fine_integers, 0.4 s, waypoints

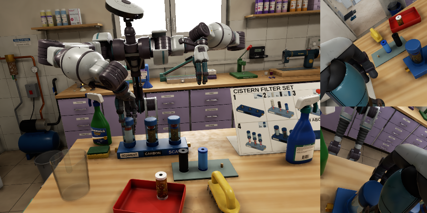R 670 10 166, 0 -2 -100, -95 30 -1, 49, tips 21 23 153, 31 93 155, 6 92 154. L 507 368 295, 0 -1 -100, -100 -2 0, 46, tips 21 -25 153, 30 -91 155, 6 -91 154. Base. Camera 1613 166 522, -95 0 -31, 2 100 -7
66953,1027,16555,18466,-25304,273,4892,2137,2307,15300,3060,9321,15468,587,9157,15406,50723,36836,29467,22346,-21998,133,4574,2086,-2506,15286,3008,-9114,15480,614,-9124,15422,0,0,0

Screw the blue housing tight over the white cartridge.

66928,1045,16525,5563,-30903,61,3414,2337,4546,14876,2932,7559,15166,594,8400,15203,50710,36877,29427,22349,-21994,111,4581,2101,-2441,15289,3003,-9140,15477,618,-9112,15420,-2,11,1
